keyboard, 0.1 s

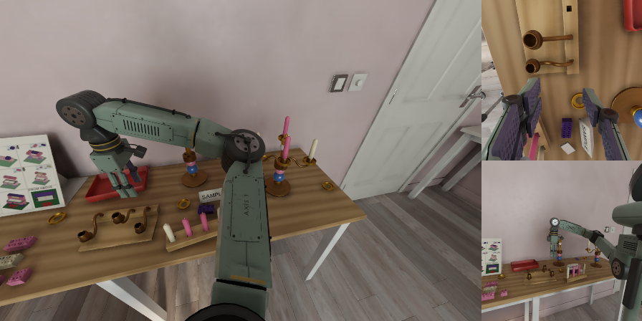R -346 366 366, -1 100 4, -10 -4 99, 52. Base. Camera 561, 0 59 80, 100 0 0

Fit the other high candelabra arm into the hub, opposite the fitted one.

> a13 f9 s12 q1
